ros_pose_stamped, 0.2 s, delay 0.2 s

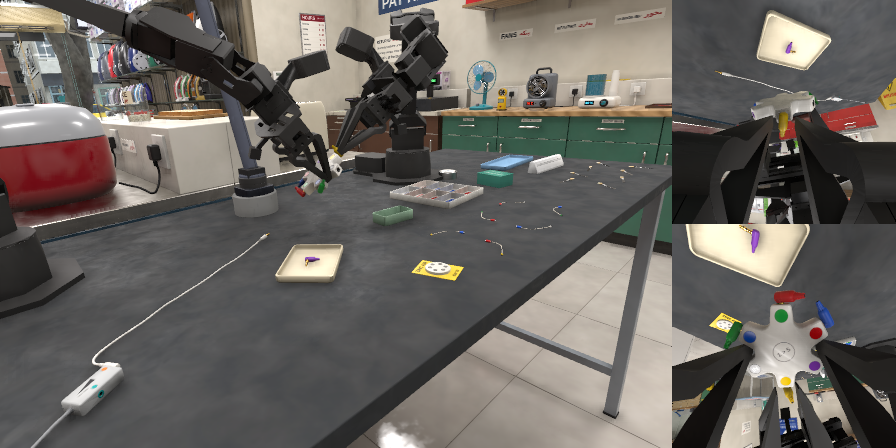R 325 -58 143, 16 61 -78, -95 32 6, 57. L 337 -22 174, -26 -73 -64, 88 -45 15, 20. Camera 796 -422 255, -73 60 -32, 65 76 -6
right_pose: {position: {x: 0.3245, y: -0.0580, z: 0.1426}, orientation: {x: -0.542, y: 0.771, z: 0.216, w: 0.254}}
right_gripper: {position: 0.0575}
left_pose: {position: {x: 0.3370, y: -0.0223, z: 0.1738}, orientation: {x: 0.788, y: 0.446, z: -0.321, w: 0.279}}
left_gripper: {position: 0.0198}

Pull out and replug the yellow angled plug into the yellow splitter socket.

right_pose: {position: {x: 0.3249, y: -0.0586, z: 0.1424}, orientation: {x: -0.537, y: 0.775, z: 0.217, w: 0.253}}
right_gripper: {position: 0.0475}
left_pose: {position: {x: 0.3378, y: -0.0185, z: 0.1743}, orientation: {x: 0.789, y: 0.447, z: -0.322, w: 0.273}}
